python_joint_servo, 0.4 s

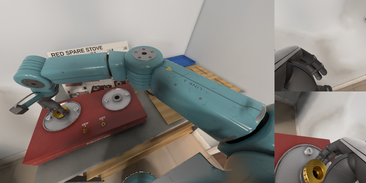R joints 107 -16 -93 61 80 -64 35, 513 198 927, -9 -9 -99, 69 71 -13, 50, tips 15 15 124, 24 80 125, 6 80 125. L joints 111 81 -84 92 74 -72 31, 544 522 1007, 0 0 -100, -95 -31 0, 22, tips 15 -28 124, 23 -65 125, 7 -65 125. Torso joints 220. Base. Head -23 46. Camera 180 -31 1274, 64 -27 -72, -39 -92 0
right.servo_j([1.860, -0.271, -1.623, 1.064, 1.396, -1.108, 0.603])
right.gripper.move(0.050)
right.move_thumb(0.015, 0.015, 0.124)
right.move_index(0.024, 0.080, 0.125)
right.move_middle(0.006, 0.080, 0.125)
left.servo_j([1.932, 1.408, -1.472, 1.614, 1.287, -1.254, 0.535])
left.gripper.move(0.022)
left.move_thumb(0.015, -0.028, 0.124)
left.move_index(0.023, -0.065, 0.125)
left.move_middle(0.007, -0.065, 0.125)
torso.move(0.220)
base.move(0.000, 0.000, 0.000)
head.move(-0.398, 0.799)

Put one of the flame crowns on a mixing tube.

right.servo_j([1.810, -0.166, -1.614, 1.284, 1.176, -1.031, 0.782])
right.gripper.move(0.036)
right.move_thumb(0.016, 0.030, 0.121)
right.move_index(0.023, 0.072, 0.124)
right.move_middle(0.006, 0.072, 0.123)
left.servo_j([1.927, 1.408, -1.476, 1.612, 1.287, -1.247, 0.535])
left.move_index(0.023, -0.066, 0.125)
torso.move(0.222)
head.move(-0.396, 0.800)
